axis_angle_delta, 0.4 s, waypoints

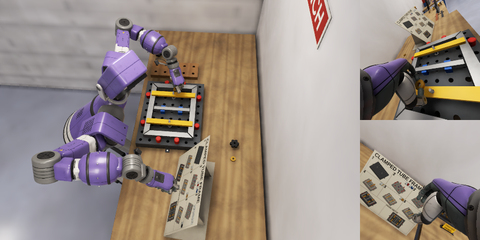R 349 -379 327, 0 0 -100, 100 0 0, 40, tips 15 19 124, 24 75 126, 7 75 126, -10 41 66. L 319 300 121, 0 0 -100, -50 87 0, 12, tips 17 -28 107, 18 -65 108, 6 -44 65, -10 -41 57. Base. Camera 486 -875 1529, -7 56 -82, 100 9 -2

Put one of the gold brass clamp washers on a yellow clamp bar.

right position: 0.0 0.0 0.0; rotation: 0.62 -0.78 0.08 0.4; gripper: 4.1; thumb: 0.0 0.0 0.0; middle: 0.0 0.0 0.0; ring: 0.0 0.0 0.0
left position: -1.7 0.4 -1.9; rotation: -0.60 0.48 -0.64 0.4; gripper: 0.0; thumb: 0.0 -0.2 -0.2; index: 0.1 0.5 -0.2; middle: 0.0 0.0 0.1; ring: 0.0 0.0 0.0
base: 0.1 0.1 0.0
